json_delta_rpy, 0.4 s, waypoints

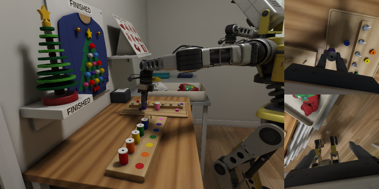R 307 -151 245, 0 0 -100, 0 -100 0, 110. L 414 507 67, 10 8 -99, 60 -80 0, 26. Base. Camera -279 989 356, 80 -54 -27, -58 -82 -5

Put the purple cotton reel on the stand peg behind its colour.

{"right": {"position": {"x": -0.4, "y": 0.2, "z": 0.2}}, "left": {"position": {"x": -114.2, "y": 63.8, "z": 34.2}, "rotation": {"roll": -0.1, "pitch": 0.0, "yaw": 0.0}, "grip": 0.18}, "base": {"forward": -0.1, "left": 0.0, "turn_left": 0.0}}
